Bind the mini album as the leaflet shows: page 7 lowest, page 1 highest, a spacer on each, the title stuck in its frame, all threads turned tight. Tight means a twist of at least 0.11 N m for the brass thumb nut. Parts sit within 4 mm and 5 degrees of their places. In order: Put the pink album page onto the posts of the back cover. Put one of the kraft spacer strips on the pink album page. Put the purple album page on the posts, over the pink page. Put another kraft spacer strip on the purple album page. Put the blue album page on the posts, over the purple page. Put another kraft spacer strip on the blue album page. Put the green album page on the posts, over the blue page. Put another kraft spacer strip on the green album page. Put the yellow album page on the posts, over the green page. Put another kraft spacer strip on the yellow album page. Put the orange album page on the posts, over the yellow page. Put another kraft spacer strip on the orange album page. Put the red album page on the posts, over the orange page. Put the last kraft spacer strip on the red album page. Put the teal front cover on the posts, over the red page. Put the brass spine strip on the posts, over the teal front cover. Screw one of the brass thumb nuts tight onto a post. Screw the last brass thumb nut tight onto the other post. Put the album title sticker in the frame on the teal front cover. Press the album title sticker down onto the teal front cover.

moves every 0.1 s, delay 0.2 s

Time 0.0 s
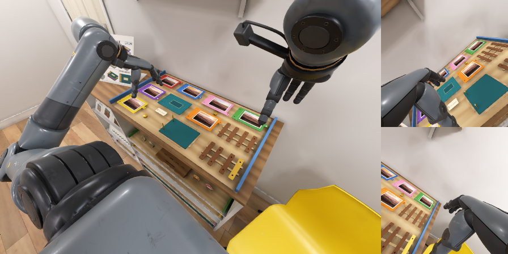C549 R550559316500600499567500575096t517487622i529606624m506607625r482607621e602519241 L459582371500600500433500425096t517513622i529394623m506393625r482393621e400586295 E542549

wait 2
R498502499500501502500
R496504498499502506500
R493506496498503509500
R490508495497504513500e504506499
R486510494496506517500e505508498
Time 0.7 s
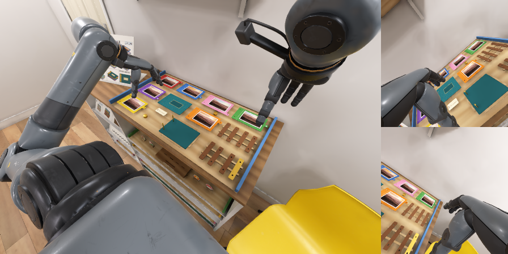C549 R548560315494600498568505573096t517487622i529606623m506607625r482607621e602520241 L459582371500600500433500425096t517513622i529394623m506393625r482393621e400586295 E542549

R484510492495508520500e507512498
R481509491494510524500e509515497
R479506490492512527500e510517496
R478503489490515530500e510520496
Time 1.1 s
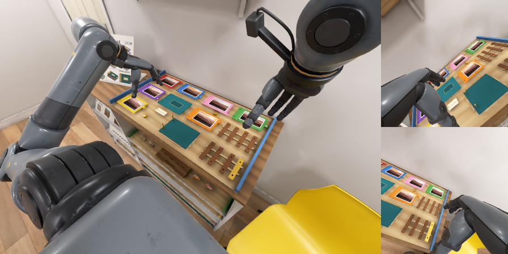C549 R541564312468595494571528565096t517487622i529606623m506607625r482607621e605524240 L459582371500600500433500425096t517513622i529394623m506393625r482393621e400586295 E542549

R477498490488517533500e510521495
R476493491485520535500e510524495
R478488493481522537500e510526494
R482481496478524539500e510527492
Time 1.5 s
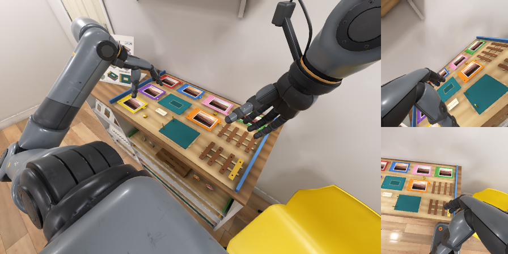C549 R529563308428569493561568541096t517487622i529606623m506607625r482607621e609532239 L459582371500600500433500425096t517513622i529394623m506393625r482393621e400586295 E542549

R486474500475525541500e510526489
R491468504472526543500e509527488
R497462509469526544500e508529488
R502457516469526546500e508525486
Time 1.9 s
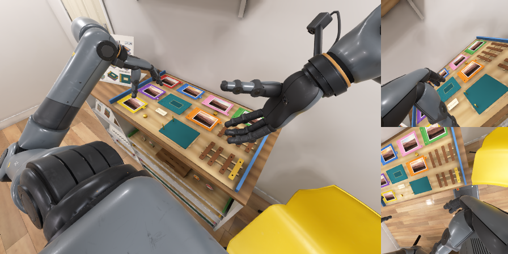C549 R520552307402518511517598494096t517487622i529606623m506607625r482607621e613542235 L459582371500600499433500425096t517513622i529394623m506393625r482393621e400586295 E542549

R505456522471526545500e506521487
R507459524477524540500e504517489
R506464523483523534500e503510491 Le500501500
R505470520487522527500e503504491
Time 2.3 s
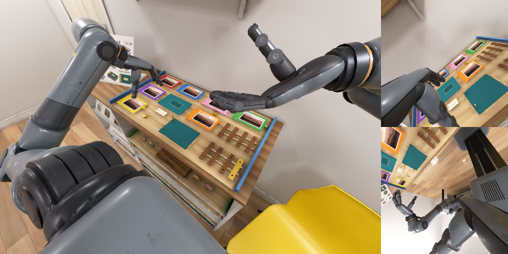C549 R521533316419471551447575460096t517487622i529606623m506607625r482607621e616553230 L459583371500600499433500425096t517513622i529394623m506393625r482393621e400586295 E542549

R507476518490522523500e502504495
R512478516491522521500e502503495
R520483515489523521500e503501492
R531487515485524522500
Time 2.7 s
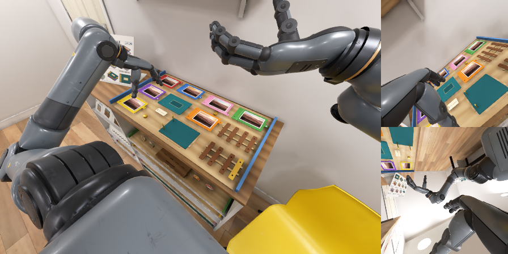C549 R526520326456458580413540472096t517487622i529606623m506607625r482607621e617554227 L459582371500600500433500425096t517513622i529394623m506393625r482393621e400586295 E542549

R545493514481525524500
R561499512478526529500e503513485
R576508508475527534500e504519479
R585518500473526537500e503520476
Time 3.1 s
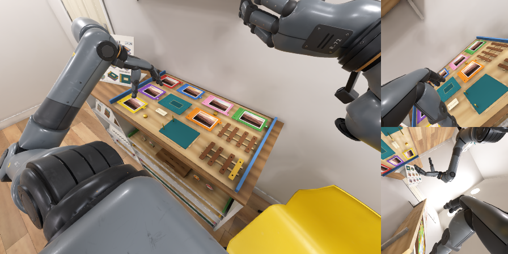C549 R543516334501474597400503502096t517487622i529606623m506607625r482607621e619555223 L459583371500600499433500425096t517513622i529394623m506393625r482393621e400586295 E542549

R587527491472525538500e503520471
R582535481472524537500e501519470
R573540471473522536500e499519469
R563543463473521534500e498516468
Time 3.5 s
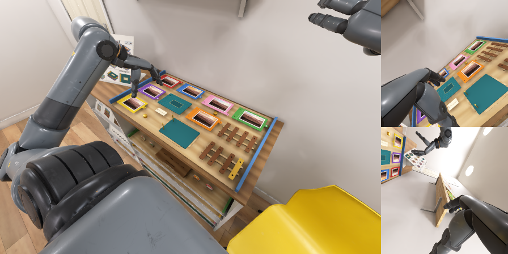C549 R580526333537526589419462545096t517487622i529606623m506607625r482607621e620562212 L459582371500600499433500425096t517513622i529394623m506393625r482393621e400586295 E542549

R553544457474520531500e497511468
R541542453475518528500e496507470
R530537451476516525500e496505472
R522532451478515521500e496501474
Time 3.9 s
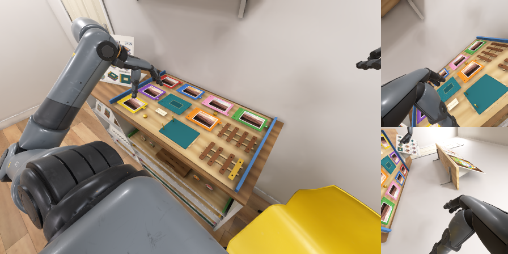C549 R606547315534574558460456580096t517487622i529606623m506607625r482607621e619570198 L459583371500600499433500425096t517513622i529394623m506393625r482393621e400586295 E542549

R515527454480513518500e496500477
R509522457481511515500e496499481
R506518461483509512500e496499484
R503514466486507510500e496499486
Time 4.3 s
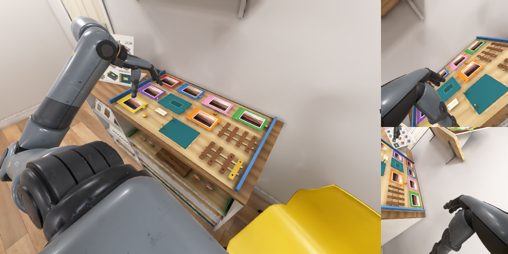C549 R614561294516595526489476596096t517487622i529606623m506607625r482607621e617571186 L459582371500600499433500425096t517513622i529394623m506393625r482393621e400586295 E542549

R501511471488506509500e497497489
R500507477490505506500e498497491
R500505483493503504500
R500503490496502503500
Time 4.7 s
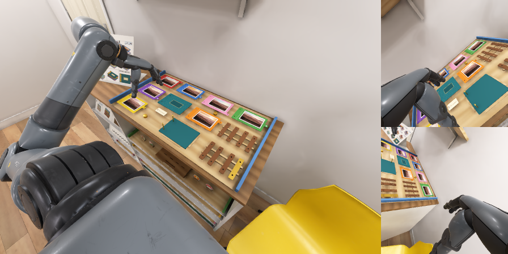C549 R614567279503600506501494600096t517487622i529606623m506607625r482607621e615572179 L459582371500600499433500425096t517513622i529394623m506393625r482393621e400586295 E542549

R500501495
R500500498499500500500
hold
hold
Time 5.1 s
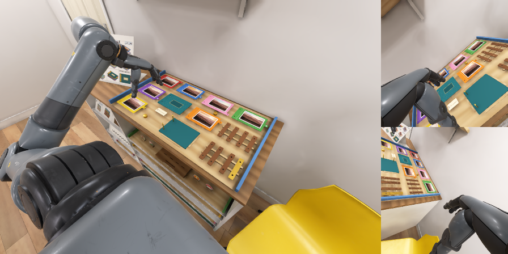C549 R614569275500600501504499600096t517487622i529606623m506607625r482607621e614571177 L459582371500600500433500425096t517513622i529394623m506393625r482393621e400586295 E542549

hold
B499500498
B498500492
R500500500 B496500484
B494500475
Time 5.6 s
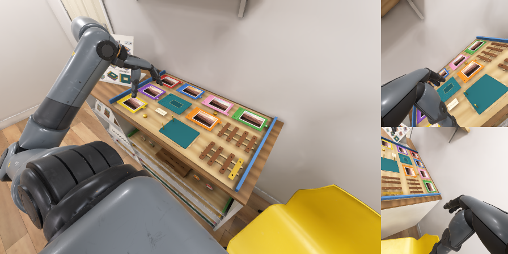C549 R614569275500600500504500600096t517487622i529606623m506607625r482607621e615571177 L459582371500600499433500425096t517513622i529394623m506393625r482393621e400586295 E542549

L501499499 B492500467
R500500498 B491500460
B489501453
B487501447
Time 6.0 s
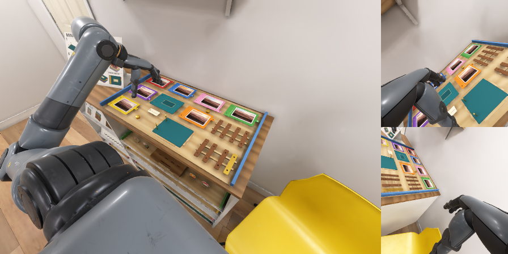C549 R614569275500600500504500600096t517487622i529606623m506607625r482607621e616571179 L459582371500600499433500425096t517513622i529394623m506393625r482393621e399586294 E542549

R500499499 B485501442
L500500499 B484501438
B483501432
L501500500 B482501427
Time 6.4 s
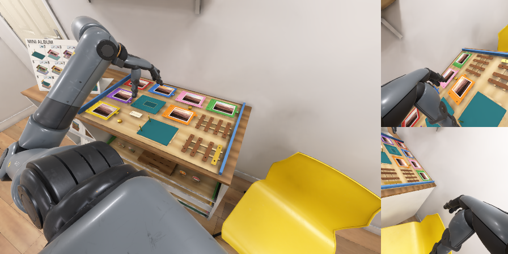C549 R614569275500600500504500600096t517487622i529606623m506607625r482607621e616571180 L459582371500600499433500425096t517513622i529394623m506393625r482393621e399586293 E542549

B481501423
R500500499 B480502420
B479502418
B479502417
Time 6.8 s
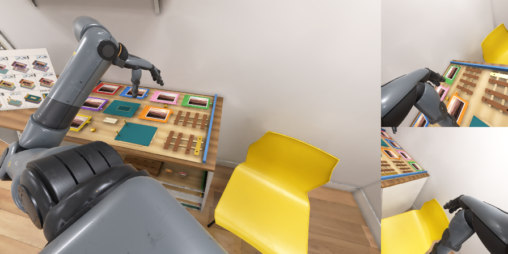C549 R614569275500600500504500600096t517487622i529606623m506607625r482607621e616571181 L459582371500600499433499425096t517513622i529394623m506393625r482393621e398586293 E542549

B479502418
B479502417
B480502418
B480502420
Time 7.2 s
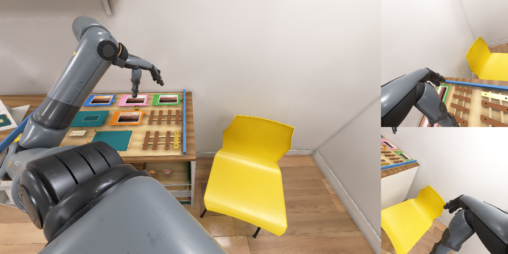C549 R614569275500600500504500600096t517487622i529606623m506607625r482607621e616571181 L459582371500600499433500425096t517513622i529394623m506393625r482393621e398586293 E542549

B480502422
B481502426
B483502430
B484502435
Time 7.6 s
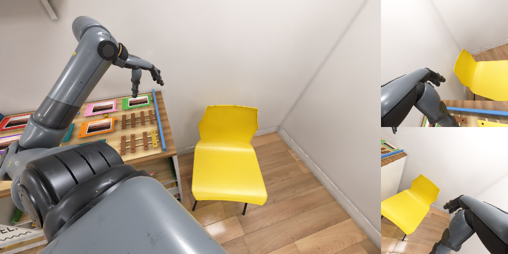C549 R614569275500600500504500600096t517487622i529606623m506607625r482607621e616571181 L459582371500600499433499425096t517513622i529394623m506393625r482393621e398586293 E542549

B485502439
R500500501 B486501445
L499500500 B487501451
B489501457
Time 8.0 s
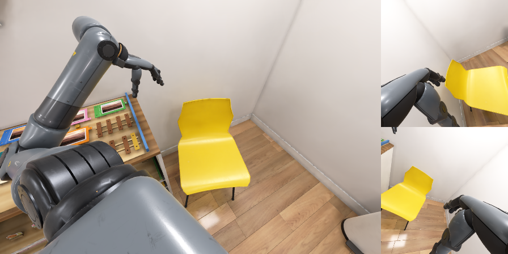C549 R614569275500600500504500600096t517487622i529606623m506607625r482607621e616571180 L459582371500600499433499425096t517513622i529394623m506393625r482393621e399586294 E542549

L499500500 B491501463
R500500501 B493501471
R500500502 B495501478
L499500500 B497501486
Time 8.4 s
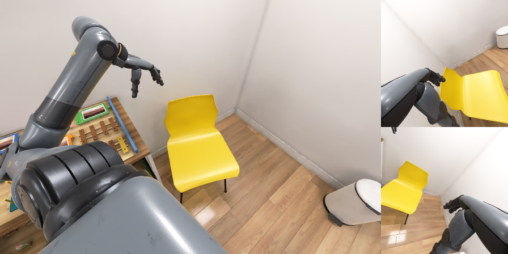C549 R614569275500600500504500600096t517487622i529606623m506607625r482607621e615571179 L459582371500600500433500425096t517513622i529394623m506393625r482393621e400586295 E542549

L498500500
B496501498
B488501499
B479501500
